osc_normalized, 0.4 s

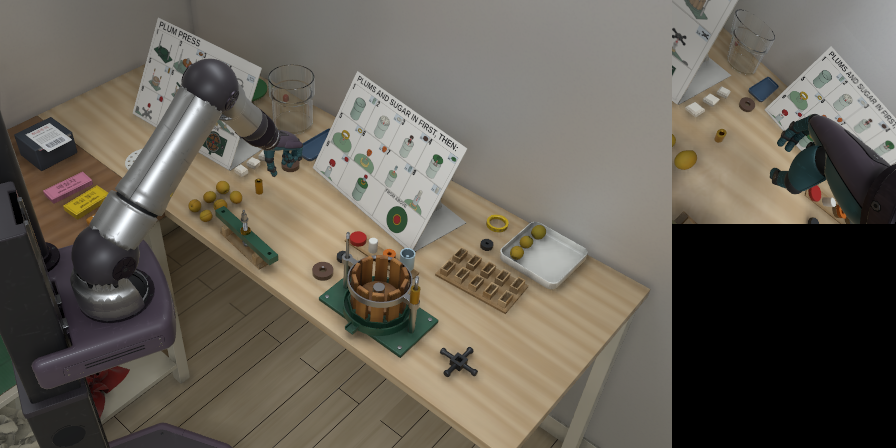R 542 381 162, 0 1 -100, 88 48 1, 34, tips 15 23 124, 23 71 125, 6 71 125, -10 40 66, -21 39 60. Base. Camera 7 -1048 1391, 32 66 -68, 90 -43 1

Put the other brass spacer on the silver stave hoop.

[-0.098, 0.461, -0.290, -0.013, 0.003, 0.273, 0.29, 0.000, 0.000, 0.000, 0.000, 0.000, 0.000, 0.000, 0.000, 0.000, 0.000, 0.000, 0.000, 0.000, 0.000, 0.000, 0.000, 0.000, 0.000]
